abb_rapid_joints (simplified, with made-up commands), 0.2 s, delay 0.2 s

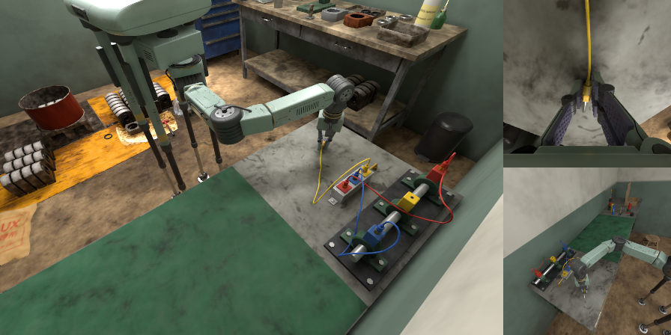R joints 22 95 -83 87 -82 95 128, 744 223 19, -3 6 -100, -89 -46 0, 13. Torso joints 613. Base. Camera 1012 -448 637, -48 47 -74, 73 69 -3
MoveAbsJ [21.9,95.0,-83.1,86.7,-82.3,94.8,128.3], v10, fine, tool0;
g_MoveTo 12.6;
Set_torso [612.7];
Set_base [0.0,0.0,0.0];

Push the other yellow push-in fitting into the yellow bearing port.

MoveAbsJ [21.5,97.6,-81.1,85.3,-80.0,97.1,127.9], v150, fine, tool0;
g_MoveTo 0.0;
Set_base [-0.1,-0.2,0.0];
